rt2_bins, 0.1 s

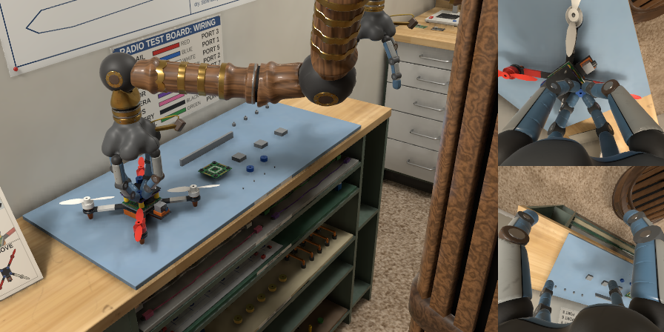R 602 -354 1061, 0 0 -100, 0 100 0, 195, tips 0 -110 179, 109 0 179, 0 109 179, -109 0 179. L 569 385 956, 1 -1 -100, -85 -52 0, 14, tips 0 15 179, 16 1 179, 1 -18 180, -17 0 179. Base. Camera -449 736 1598, 73 -47 -49, -55 -83 -3

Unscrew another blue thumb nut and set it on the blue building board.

0 128 128 128 128 128 128 0 128 128 128 128 128 128 128 128 128 128 128 128 128 128 128 128 128 170 255 128 128 128 128 128 128 128 128 128 128 128 128 128 128 128
